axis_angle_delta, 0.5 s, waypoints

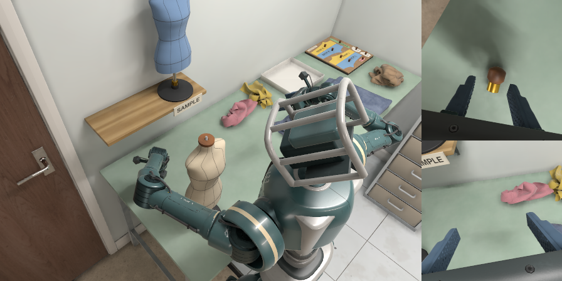R 373 -361 365, 76 11 -64, 13 -99 -1, 100. L 587 166 61, 18 8 -98, 36 -93 -1, 48. Base. Camera -131 559 1201, 47 -48 -74, -68 -73 4

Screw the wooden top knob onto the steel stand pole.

right position: 0.0 0.0 0.1; rotation: -0.81 0.47 0.35 0.1
left position: 1.4 -0.3 -4.2; rotation: 0.24 -0.97 -0.02 0.7
base: 0.0 0.0 0.0
